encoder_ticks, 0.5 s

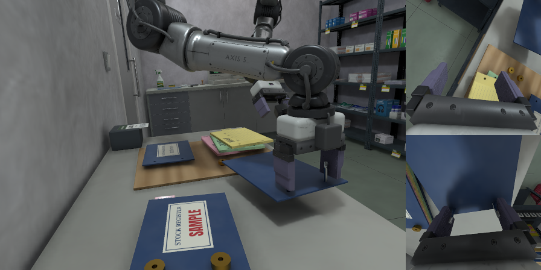R joints 18 -6 -43 60 8 -77 37, 414 21 935, 0 0 -100, -7 100 0, 85. L joints -56 16 -25 108 -70 -32 -86, 56 184 978, 65 6 -76, 23 -97 12, 94. Torso joints 700. Base. Camera 749 -249 1119, -94 25 -25, 28 96 -7
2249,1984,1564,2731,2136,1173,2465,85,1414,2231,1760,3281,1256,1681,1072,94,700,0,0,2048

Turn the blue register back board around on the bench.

2285,1937,1603,2557,2116,1287,2539,80,1414,2231,1760,3281,1258,1681,1070,94,700,0,0,2048
